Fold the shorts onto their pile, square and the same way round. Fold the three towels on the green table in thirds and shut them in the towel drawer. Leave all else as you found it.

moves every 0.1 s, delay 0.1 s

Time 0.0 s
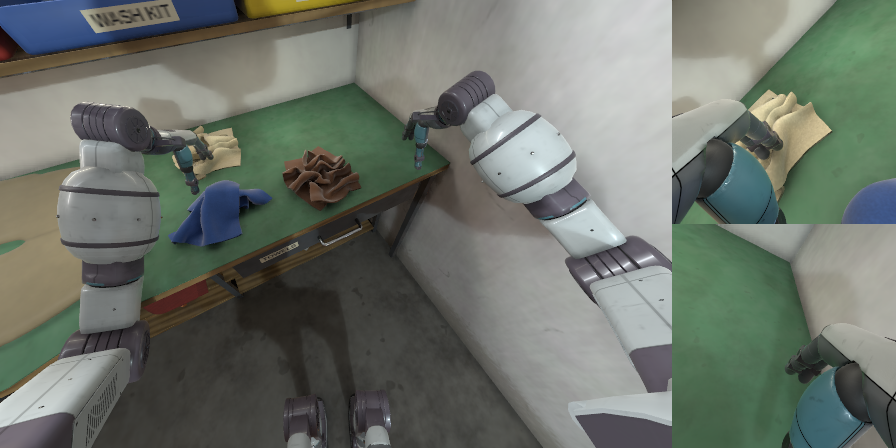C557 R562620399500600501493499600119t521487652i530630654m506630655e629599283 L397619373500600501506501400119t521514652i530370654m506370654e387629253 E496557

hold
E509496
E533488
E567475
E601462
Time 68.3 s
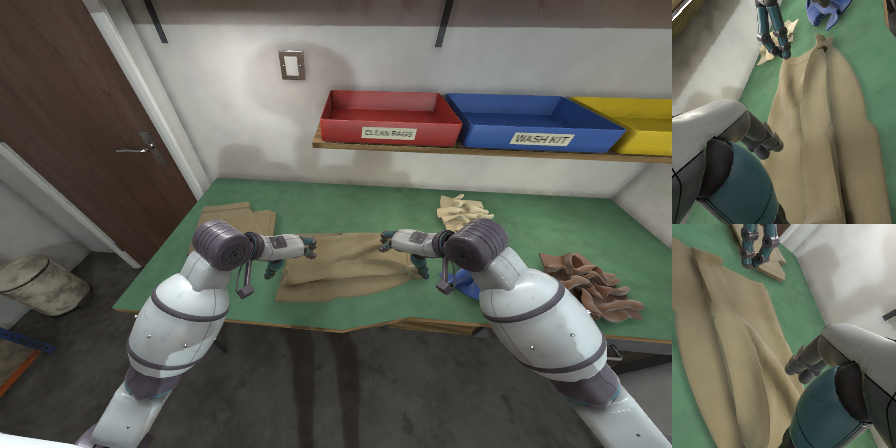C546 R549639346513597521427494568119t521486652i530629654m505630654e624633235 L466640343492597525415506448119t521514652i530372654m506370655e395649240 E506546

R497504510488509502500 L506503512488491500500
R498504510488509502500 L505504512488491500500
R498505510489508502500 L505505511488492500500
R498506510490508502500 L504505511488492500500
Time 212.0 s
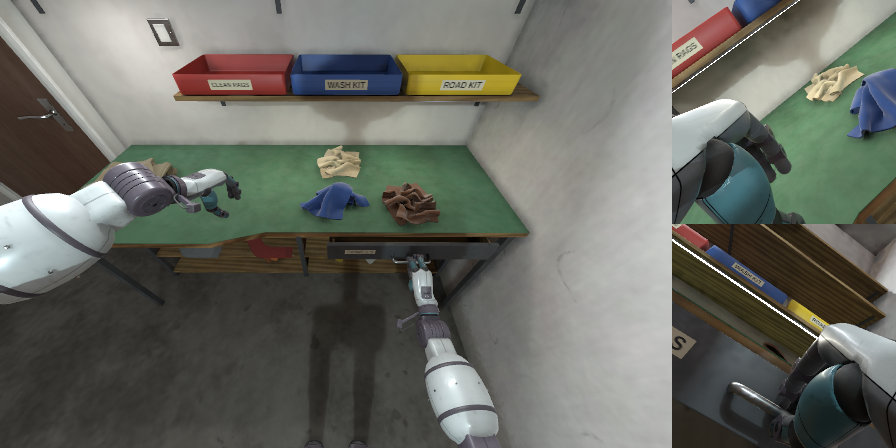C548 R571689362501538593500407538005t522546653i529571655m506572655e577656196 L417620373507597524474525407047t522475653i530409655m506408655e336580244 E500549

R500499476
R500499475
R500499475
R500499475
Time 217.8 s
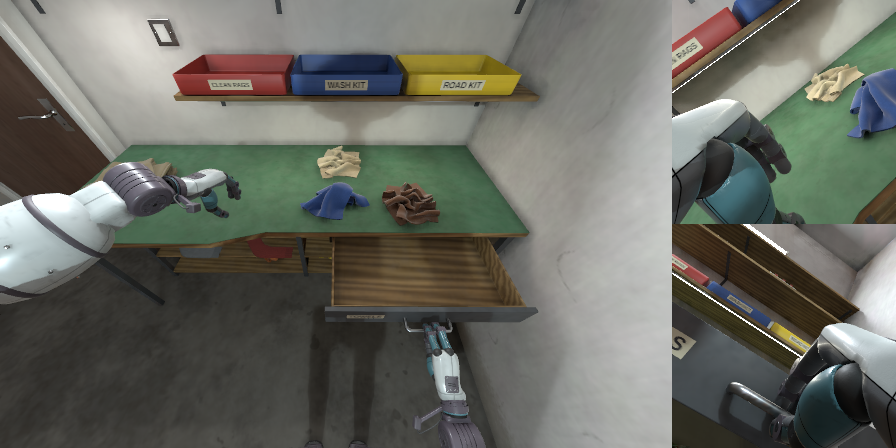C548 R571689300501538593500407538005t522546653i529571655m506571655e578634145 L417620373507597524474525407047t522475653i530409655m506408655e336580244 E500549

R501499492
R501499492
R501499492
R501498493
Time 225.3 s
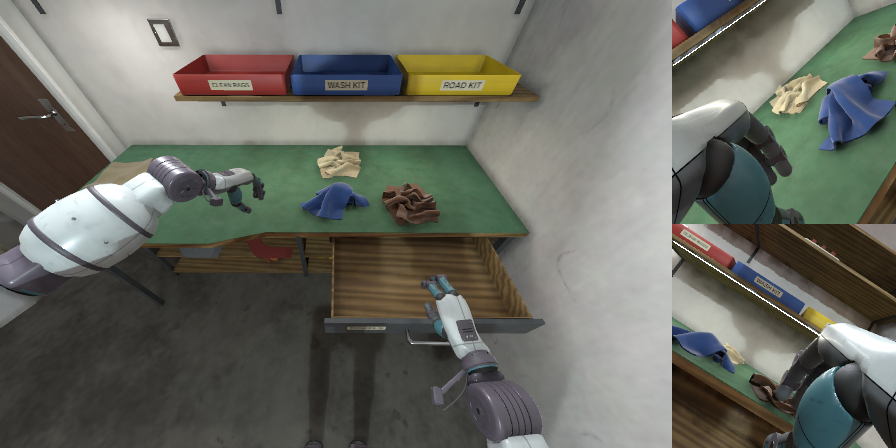C548 R561647313494571570494429571039t521528653i530587655m506587655e577631140 L431628385510598518454521414039t521472653i530413654m506412655e346591259 E500549

R481493535492498499500e497532550 L507506508499503500500
R480494534492498499500e511527553 L507505508499503501500
R480494535491498499500e514525557 L508505507499504501500
R479495535491498499500e507524560 L508506507499504501500
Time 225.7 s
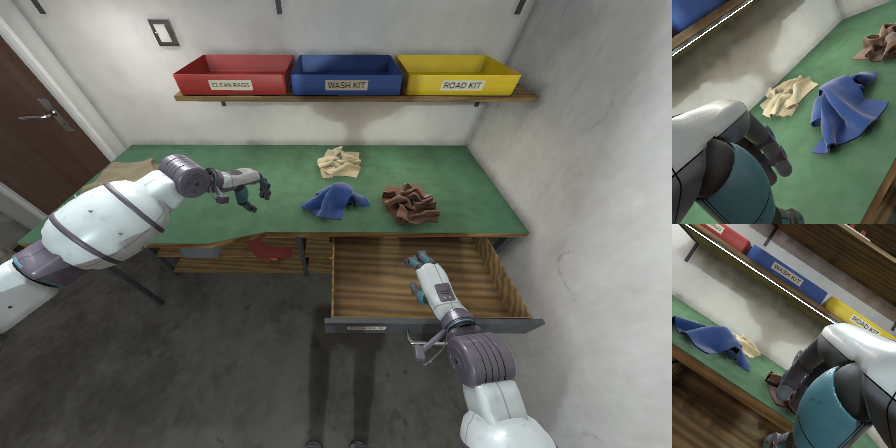C548 R553644327494579561491439579039t521528653i530587655m506587655e575646162 L434631388509598516449519416039t521472653i530413654m506412655e350593264 E500549

R477495535491498499500e510520563 L507505508499503500500
R476496535491499499500e509517564 L507506507499503500500
R476495535491499499500 L506504507500504500500
R475495535491498499500 L507505506499504501500
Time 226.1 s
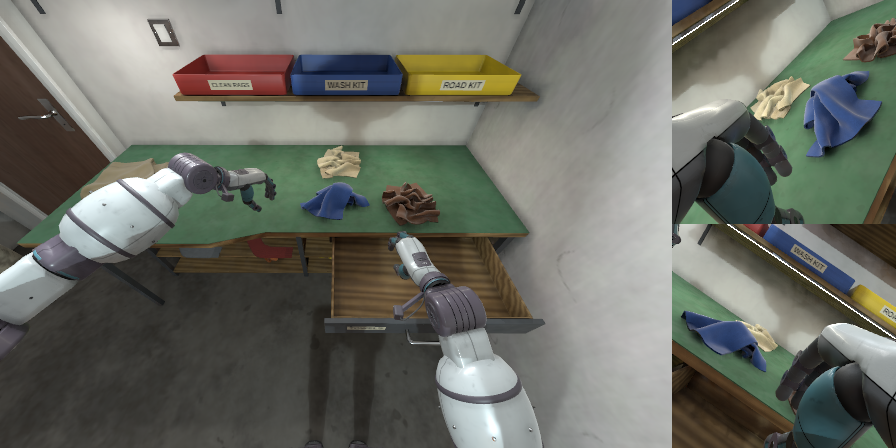C548 R543643342494587550489450586039t521528653i530587655m506587655e578655188 L437633391510598514445517418039t521472653i530413654m506412655e353594268 E500549

R473496535492498499500e501506566 L506505507499503501500
R472497535492498499500e504502566 L506505506499503500500
R472498535491498499500e497499564 L506505506499504500500
R471497534491498499500e502494565 L505504506499504501500
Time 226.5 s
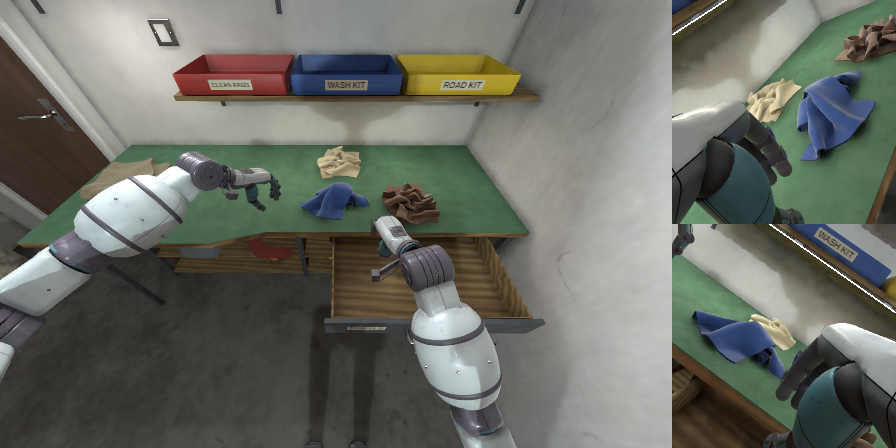C548 R531642356495592538486461591039t521528653i530587655m506587655e577658216 L440636394510599512441516421039t521472653i530413654m506412655e356595272 E500549

R473497531492499499500e501492558 L504503505500503501500
R477499527493499499500 L504504504499502501500
R481499520495499500500 L503502503499502500500
R486498514497499500500e499494524 L501501502
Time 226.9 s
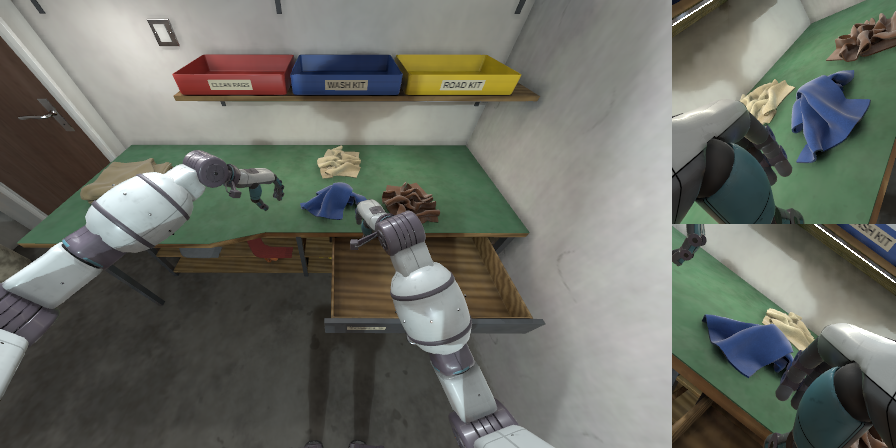C548 R521641368496596527484472595039t521528653i530587655m506587655e575656240 L442637396509599511437514424039t521472653i530413654m506412655e358596275 E500549

R493500506e507495513
hold
R500500499
R500499500
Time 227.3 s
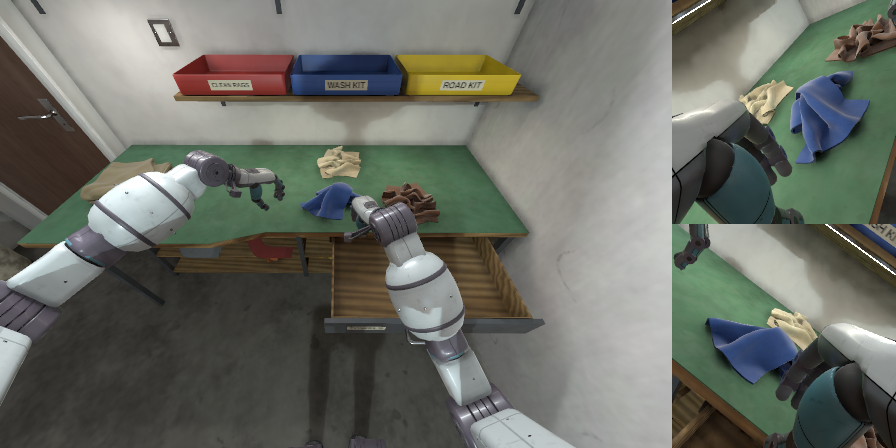C548 R518642371496597525483474595039t521528653i530587655m506587655e575654247 L442638396509599510437514424039t521472653i530413654m506412655e359596276 E500549

B501500500
B509499500
B524496499
B538494499
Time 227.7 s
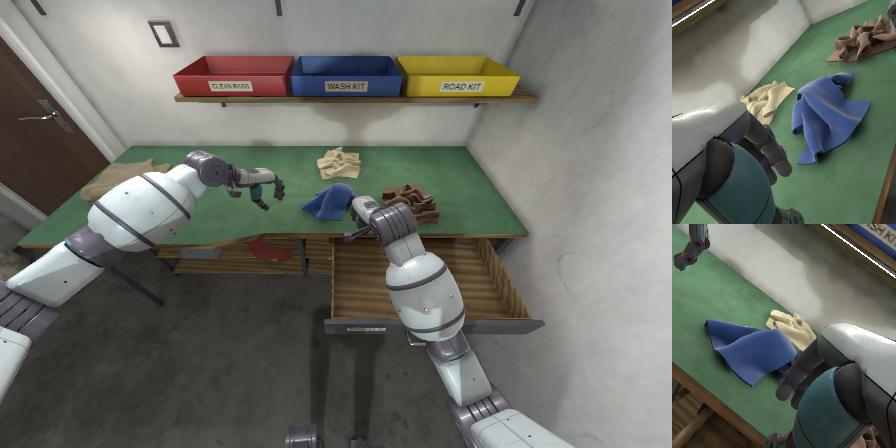C548 R518641372496596526483474595039t521528653i530587655m506587655e575654247 L442637397509599511437514424039t521472653i530413654m506412655e359597277 E500549

B544493499
B538494499
L500500500 B523497499
hold
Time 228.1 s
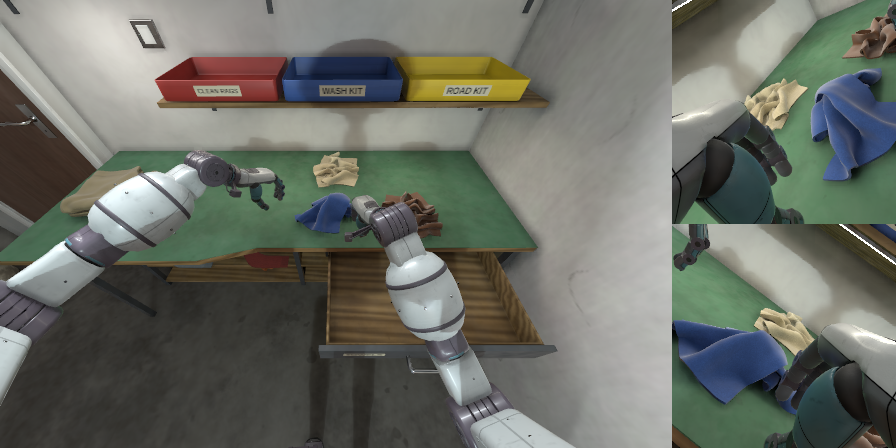C549 R518642370496597525483475595039t521528653i530587655m506587655e574653242 L442639395509599510437513424039t521472653i530413654m506412655e358596272 E500549

hold
hold
hold
hold
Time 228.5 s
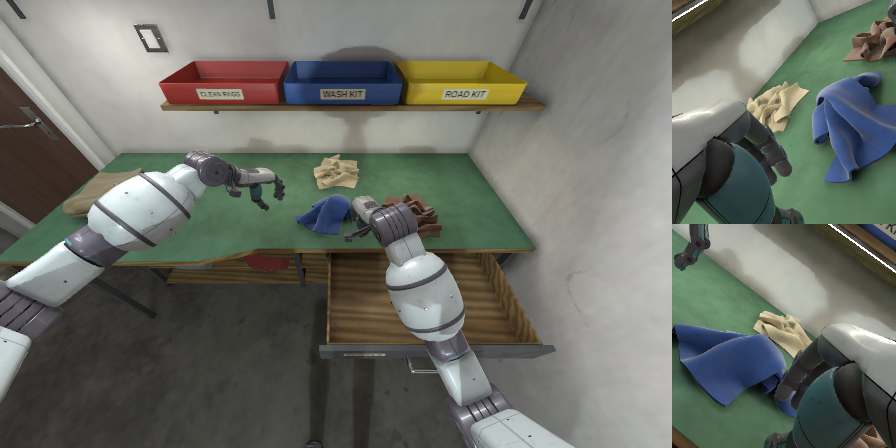C548 R518641371496596526483474595039t521528653i530587655m506587655e575654248 L442637397509599511437514424039t521472653i530413654m506412655e359597278 E500549

hold
hold
hold
hold
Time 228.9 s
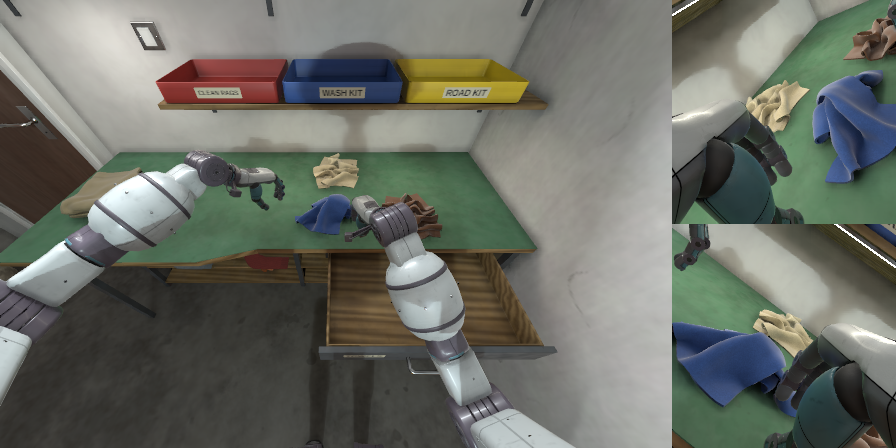C548 R518641371496597526483474595039t521528653i530587655m506587655e575654247 L442637396509599510437514424039t521472653i530413654m506412655e359596276 E500549

hold
R493501503499500500500t500502500i500497500m500498500
R486501505498501500500t500505500i500494500m500495500e498496515
R479503508496502499500t500505500m500495500e501492523
